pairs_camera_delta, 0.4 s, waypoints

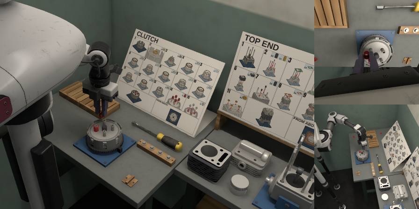R -195 24 1162, -7 80 60, 91 30 -29, 16. Base. Camera 1643, 6 -80 -59

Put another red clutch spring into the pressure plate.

position x=+11 y=+11 z=-4 rotation rx=-0.3 ry=-1.1 rz=-1.1 grip=-16 | base forward=+0 left=+0 turn_left=+0.0
